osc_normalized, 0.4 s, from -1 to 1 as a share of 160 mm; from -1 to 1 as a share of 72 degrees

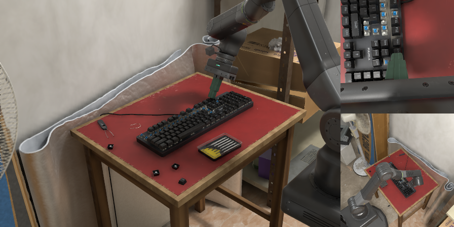R 587 -83 46, 3 48 -88, 100 -4 1, 0. Base. Camera -246 918 710, 63 -60 -49, -71 -71 -5

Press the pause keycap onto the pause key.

[0.002, 0.003, 0.028, 0.000, 0.000, 0.000, 1.00, 0.000, 0.000, 0.000]
